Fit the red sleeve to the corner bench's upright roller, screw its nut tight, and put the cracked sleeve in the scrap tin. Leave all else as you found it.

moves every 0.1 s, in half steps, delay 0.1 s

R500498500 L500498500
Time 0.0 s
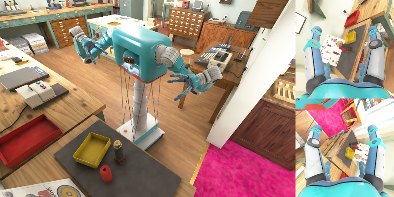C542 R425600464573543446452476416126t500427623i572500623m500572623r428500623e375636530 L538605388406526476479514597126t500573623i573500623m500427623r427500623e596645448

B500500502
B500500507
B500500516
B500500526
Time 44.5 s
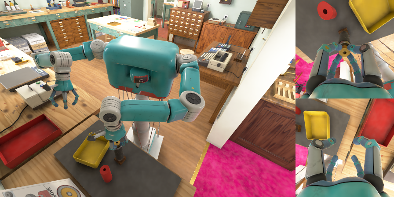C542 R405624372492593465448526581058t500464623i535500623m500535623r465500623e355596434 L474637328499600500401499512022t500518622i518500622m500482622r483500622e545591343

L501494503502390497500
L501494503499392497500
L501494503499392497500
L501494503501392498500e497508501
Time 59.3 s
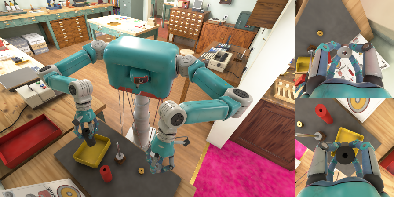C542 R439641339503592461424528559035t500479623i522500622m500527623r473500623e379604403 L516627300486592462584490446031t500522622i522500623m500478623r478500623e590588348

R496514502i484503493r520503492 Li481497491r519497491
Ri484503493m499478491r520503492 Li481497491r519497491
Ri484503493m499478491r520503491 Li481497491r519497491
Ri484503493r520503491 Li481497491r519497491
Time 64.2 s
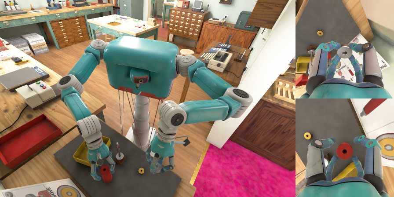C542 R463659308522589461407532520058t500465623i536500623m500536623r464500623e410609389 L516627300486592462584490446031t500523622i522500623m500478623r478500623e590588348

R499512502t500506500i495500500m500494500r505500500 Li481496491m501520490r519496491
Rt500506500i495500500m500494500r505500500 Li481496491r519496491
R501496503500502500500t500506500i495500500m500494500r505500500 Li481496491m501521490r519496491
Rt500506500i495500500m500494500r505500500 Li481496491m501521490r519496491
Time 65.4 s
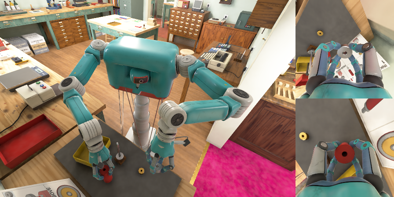C542 R463662308522589461408533523037t500476623i524500623m500527623r474500623e410610389 L516627300486592462584490446031t500523622i522500623m500478623r478500623e590588348

R502498501500502500500 Li481496491m501520490r519496491
R502484501 Li481496491m501521490r519496491
R501462503i488500495 Li481496491m501521490r519496491
R501434503 Li481496491m501520490r519496491
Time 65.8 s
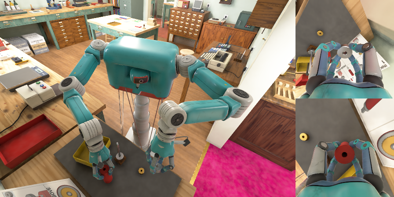C542 R463660308522589461409533524036t500477623i523500622m500526623r474500623e409609389 L516627300486592462584490446031t500523622i522500623m500478623r478500623e590588348

R501414506501500498500e494464494 Li481496491m501520490r519496491
R503400507503502499500t500512495i486500494m499482493r518500493e499460494 Li481496491m501521490r519496491
R505396511502504501500t500514495i484500494m499480492r520500492e498448492 Lt500491496i481496491m501521490r519496491
R509396516502506501500t500515493i482500492m499478490r522500490e497444493 Li481496491m501520490r519496491
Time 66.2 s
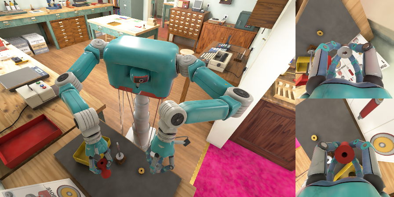C542 R463644309522590461409533525036t500477623i523500622m500526623r474500623e408602388 L516627300486591462584490446031t500523622i522500623m500478623r478500623e590587348

R509394518503508502500m499478490 Li481496491m501520490r519496491
R514400529503510502500m499478490 Li481496491m501521490r519496491
R524416543503510502500t500514494m499478491 Li481496491m501521490r519496491
R528444555502510504500 Li481496491m501521490r519496491
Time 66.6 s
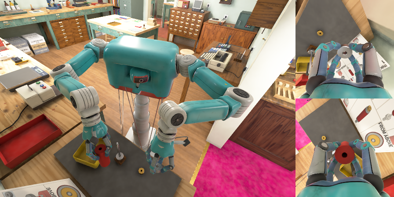C542 R466621314518591462410531532035t500478623i523500622m500526623r475500623e409588386 L516627300486592462584490446031t500523622i522500623m500478623r478500623e590587348

R532474564502510504500 Li481496491m501520490r519496491
R532496564503508502500 Li481496491m501520490r519496491
R528504555502506501500 Li481496491m501520490r519496491
R519502539502504501500m499478490 Li481496491m501521490r519496491
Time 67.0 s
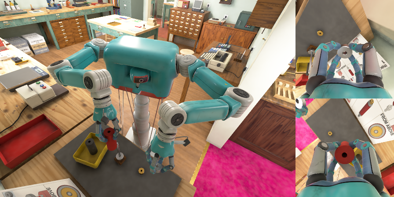C542 R472616327513592462412528538035t500477623i523500622m500526623r475500623e407586387 L516627300486592462584490446031t500523622i522500623m500478623r478500623e590587348

Rm499478490 Li481496491m501521490r519496491
Rm499478490 Li481496491m501520490r519496491
R501498503m499478490 Li481496491m501520490r519496491
Rm499478490 Li481496491m501520490r519496491
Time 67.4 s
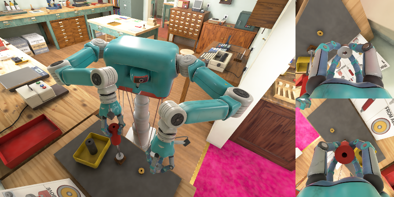C542 R474617330512592463412528539035t500477623i523500622m500526623r475500623e408586387 L516627300486592462584490446031t500523622i522500623m500478623r478500623e590587348

Rm498478490 Li481496491m501521490r519496491
Rm498478490 Li481496491m501521490r519496491
Rm498478490 Li481496491m501520490r519496491
R503502502501500503500m498478490 Li481496491m501520490r519496491
R504510501m498478490 Li481496491m501520490r519496491
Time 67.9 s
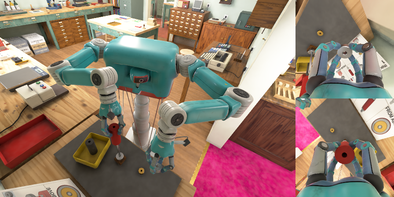C542 R474617330512592463412528539035t500477623i523500622m500526623r475500623e407586387 L516627300486592462584490446031t500523622i522500623m500478623r478500623e590587348

R503510502m498478490 Li481496491m501521490r519496491
R501508503m498478490 Li481496491m501521490r519496491
R501506503m498478490 Li481496491m501520490r519496491
R501506503m498478490 Li481496491m501520490r519496491
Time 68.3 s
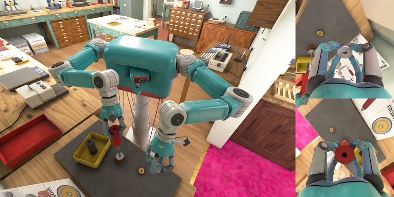C542 R474620330511592463412527539035t500477623i523500622m500526623r475500623e408588386 L516627300486592462584490446031t500523622i522500623m500478623r478500623e590587348

R501508503m498478490 Li481496491m501520490r519496491
R501508503m498478490 Li481496491m501521490r519496491
Rm498478490 Li481496491m501521490r519496491
Rm498478490 Li481496491m501520490r519496491
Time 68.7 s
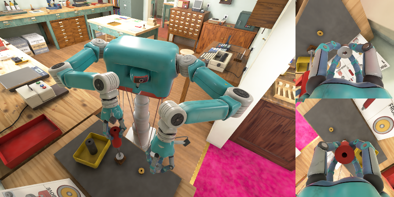C542 R474622330511592463412527539035t500477623i523500622m500526623r475500623e408589386 L516627300486592462584490446031t500523622i522500623m500478623r478500623e590587348

Rm498478490 Li481496491m501520490r519496491
Ri483501492m498478490r522501490 Li481496491m501520490r519496491
R501500503i483501492m498478490r522501490 Li481496491m501521490r519496491
R501516503i483501492m497478490r522501490 Li481496491m501521490r519496491
R499538502i483501493m497478490r522501490e499534502 Li481496491m501520490r519496491
R500560500i483501493m497478490r522501490e498544503 Li481496491m501520490r519496491
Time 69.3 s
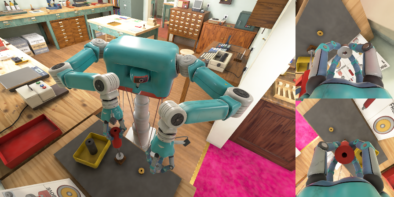C542 R475624330511592463412527539035t500477623i523500622m500526623r475500623e408590387 L516627300486591462584490446031t500523622i522500623m500478623r478500623e590587348

R500576500i483501493m497478490r522501490 Li481496491m501520490r519496491
R501582503i483501492m497478490r522501490 Li481496491m501521490r519496491
R501578503499500502500i482501492m497478490r521501490 Li481496491m501521490r519496491
R499560502i482501492m497478490r521501490 Li481496491m501520490r519496491
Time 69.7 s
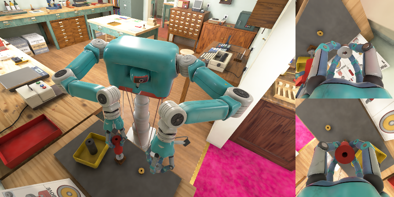C542 R474642330511592463412527539035t500477623i523500622m500526623r475500623e407602388 L516627300486592462584490446031t500523622i522500623m500478623r478500623e590587348

R500538500i482501492m497478490r521501490 Li481496491m501520490r519495491
R500524500i482501492m497478490r521501490 Li481496491m501520490r519495491
R499518502i482501492m497478490r521501491 Li481495491m501521490r519495491
R499510502i482501492m497478490r521501491 Li481495491m501521490r519495491
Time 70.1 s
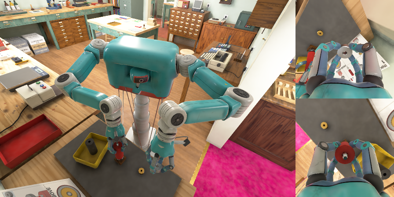C542 R475651330511592463412526539035t500477623i523500622m500526623r475500623e407606389 L516627301486591462584490446031t500523622i522500623m500478623r478500623e590587348

Ri482501492m497478490r521501491 Li481495491m501520490r519495491
Ri482501492m497478490r521501491 Li481495491m501520490r519495491
Ri482501492m497478490r521501491 Li481495491m501520490r519495491
Rt500511496i487501495m498483494r516501494 Li481495491m501521490r519495491
Rt500504498i495500498m499494498r506500498 Li481495491m501521490r519495491
R500496500t500499500i501500500m500501500r499500500 Li481495491m501520490r519495491
Rt500498500i502500500m500502500r498500500 Li481495491m501520490r519495491
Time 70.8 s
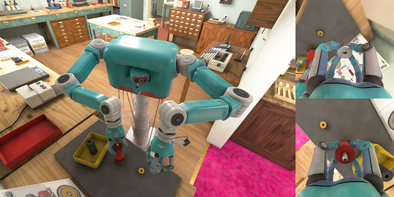C542 R474652330511592463412526539038t500476623i524500623m500527624r473500623e407606389 L516627301486591462584490446031t500523622i522500623m500478623r478500623e590587348

R501496503500498500500t500497500i503500500m500503500r497500500 Li481495491m501520490r519495491
Rt500496500i504500500m500504500r496500500 Li481495491m501521490r519495491
R502492501t500488500i512500501m500511500r488500500 Li481495491m501521490r519495491
R502474501t500489500m500508500r491500500 Li481495491m501520490r519495491
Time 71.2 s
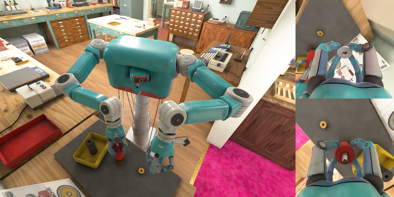C542 R474652330511592463412526538045t500472623i528500623m500531624r470500623e407606389 L516627300486592462584490446031t500523622i522500623m500478623r478500623e590587348

R501452503i508500500r494500500 Li481495491m501520490r519495491
R501434503 Li481495491m501520490r519495491
R501424503 Li481495491m501521490r519495491
R502418504 Li480495491m501521490r519495491
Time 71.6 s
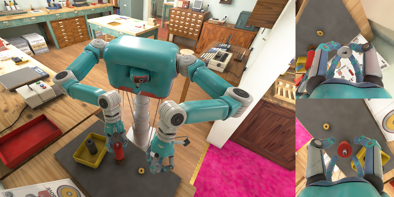C542 R474639330511592463412526538062t500463623i537500623m500537624r462500623e407599387 L516627300486591462584490446031t500523622i522500623m500478623r478500623e590587348

R499420504500502500500 L498496503502500501500i480495491m501520490r519495491
R486424507500504500500 L482498512504496501500i481495491m501520490r519495491
R467432514500508500500 L462500525510492499500i481495491m501520490r519495491
R438454524501512498500e454492515 L439500541518486498500i481495491m501521490r519495491
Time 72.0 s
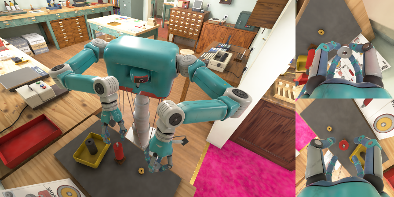C542 R471623331510592462413526541062t500462623i537500623m500538624r462500623e405590387 L512628303487593465585493448031t500523622i522500623m500478623r478500623e586588346

R415478530501518498500e432508527 L424498550524482497500i480495491m501521490r519495491
R406492533500520500500 L417496556524482497500i480495491m501520490r519495491
R405494535502520501500 L416496557524482497500i481495491m501520490r519495491
R406496536503520499500 L418494558525480495500i481495491m501520490r519495491
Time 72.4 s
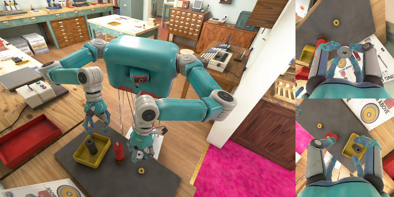C542 R451620338505592462420527553062t500462623i537500623m500538624r462500623e389591394 L495628314493598481592499460031t500523622i522500623m500478623r478500623e568588342

R406496536501520498500 L418492558523480494500i481495491m501521490r519495491
R405496535500520500500 L419494557522482493500i480495491m501521490r519495491
R409494536500518500500 L428500551521484494500i480495491m501520490r519495491
R427494531500514500500 L452514536514488497500i481495491m501520490r519495491
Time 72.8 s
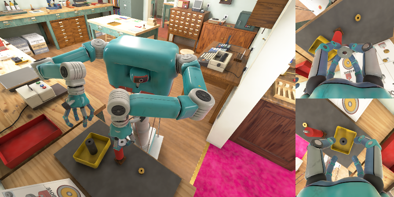C542 R433620344501592462428527563062t500462623i537500623m500538624r462500623e377592403 L479628325498600495596500472031t500523622i522500623m500478623r478500623e552587342

R448496521500510500500 L478526519506494499500i481495491m501520490r519495491
R474496509500506500500 L494520506i481495491m501520490r519495491
R493496503 L500506500500500500500i481495491m501521490r519495491
L502498501i480495491m501521490r519495491
